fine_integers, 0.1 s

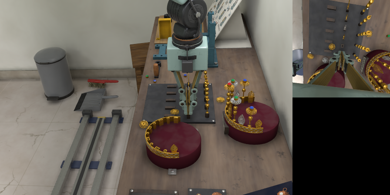R 648 432 52, 0 0 -100, 100 0 0, 0. Camera 657 -476 730, -13 81 -57, 99 11 -8
64803,43250,5191,22224,22183,70,49

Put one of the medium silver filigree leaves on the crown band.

64801,43250,5991,22226,22180,74,0
